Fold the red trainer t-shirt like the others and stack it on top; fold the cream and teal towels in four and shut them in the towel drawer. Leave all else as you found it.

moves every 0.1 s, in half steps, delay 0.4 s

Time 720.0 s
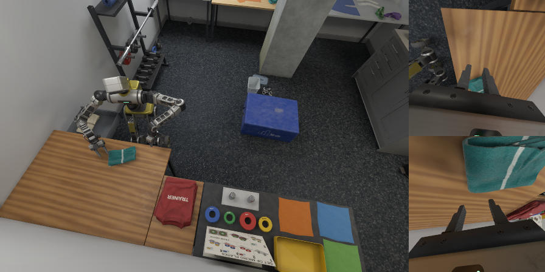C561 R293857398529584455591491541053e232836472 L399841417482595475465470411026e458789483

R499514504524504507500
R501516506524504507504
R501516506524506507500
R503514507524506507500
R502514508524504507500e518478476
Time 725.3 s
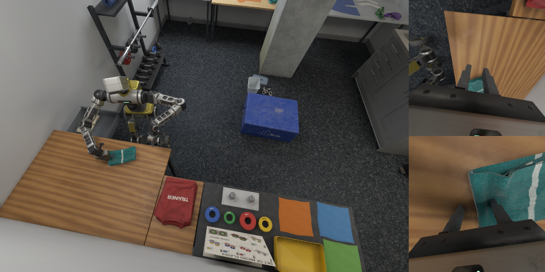C561 R293883401515599503596485524059e246835459 L401840417483595474468470410026e459789484

R506508502
R504508501500500500496
R506508502
R504510501501500498496
R506508502
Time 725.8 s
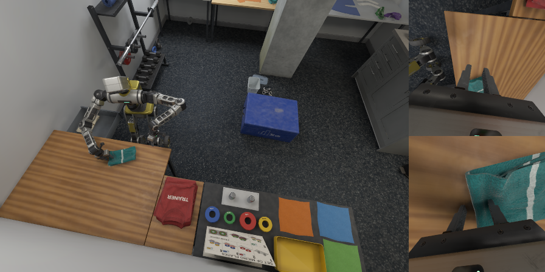C561 R294883401514599503596485524049e247835459 L401840417483595474468470410026e459789484

R503508502501500498496
R506508502501500498500
R505508503502500497496
R506508502502500497500
R503508502502500497497
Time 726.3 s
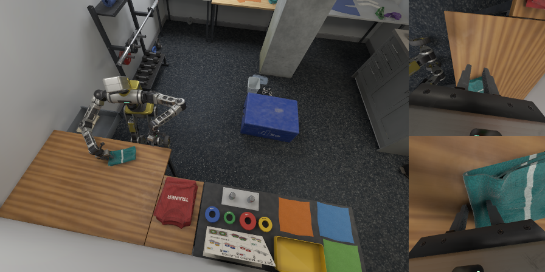C561 R295883401516599504596483524041e247835459 L401840417483595474468470410026e459789484

R506506502502500497500
R506508502501500496495
R508506503502500494500
R505506503502500494496
R505508503502500494500
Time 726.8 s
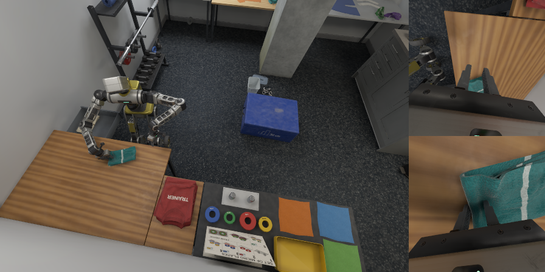C561 R296883401520598505595479524030e247836459 L401840417483595474468470410026e459789484

R505508503503500492495
R506506502504500491500
R506506502503500492490
R509506504503500495490
R507506504501500498494
